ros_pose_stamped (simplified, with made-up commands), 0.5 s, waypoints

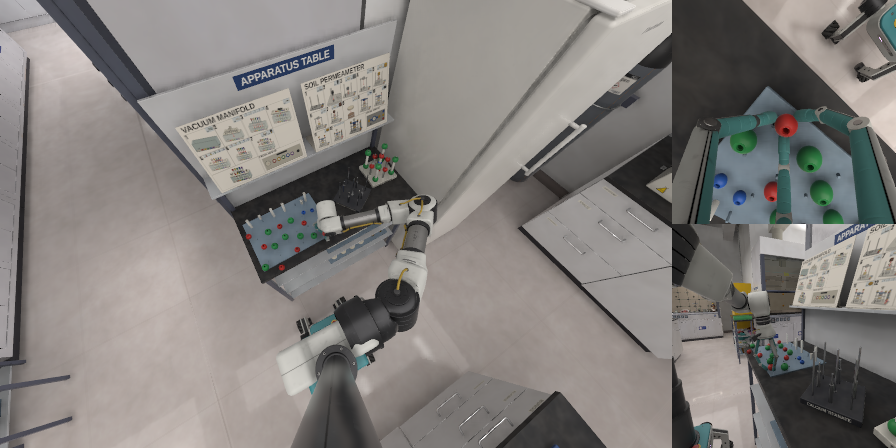R 490 -199 24, 12 1 -99, -26 96 -3, 25, tips 0 -17 200, 18 11 200, -17 10 200. Base. Camera 34 -37 1110, 39 -19 -90, -45 -89 0
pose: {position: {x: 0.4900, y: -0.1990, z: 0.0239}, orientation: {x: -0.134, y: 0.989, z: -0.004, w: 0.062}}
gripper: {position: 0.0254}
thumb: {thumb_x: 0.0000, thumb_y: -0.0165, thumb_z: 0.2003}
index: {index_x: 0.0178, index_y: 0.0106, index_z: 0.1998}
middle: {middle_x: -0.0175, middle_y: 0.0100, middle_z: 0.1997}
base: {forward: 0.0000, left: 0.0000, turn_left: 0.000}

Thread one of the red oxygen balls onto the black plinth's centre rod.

pose: {position: {x: 0.4905, y: -0.1998, z: 0.0393}, orientation: {x: -0.134, y: 0.989, z: -0.004, w: 0.062}}
gripper: {position: 0.0085}
thumb: {thumb_x: 0.0000, thumb_y: -0.0068, thumb_z: 0.1970}
index: {index_x: 0.0060, index_y: 0.0027, index_z: 0.1958}
middle: {middle_x: -0.0060, middle_y: 0.0037, middle_z: 0.1959}
base: {forward: 0.0000, left: 0.0001, turn_left: 0.000}
